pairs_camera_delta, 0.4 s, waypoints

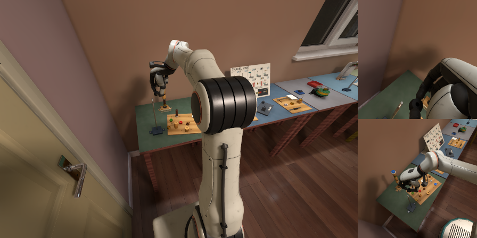R -131 -148 802, -16 80 59, -53 -57 63, 12, tips 24 42 155, 25 87 157, 9 64 89, -14 61 80, -32 59 72. Camera 738, 0 -74 -67

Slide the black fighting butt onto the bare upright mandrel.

position x=-8 y=+3 z=-1 rotation rx=+0.0 ry=-0.3 rz=+0.1 grip=-12 thumb thumb_x=+1 thumb_y=+6 thumb_z=-3 index index_x=+1 index_y=-6 index_z=-3 middle middle_x=+0 middle_y=+0 middle_z=+0 ring ring_x=-1 ring_y=+0 ring_z=+0 little little_x=+1 little_y=+0 little_z=+0
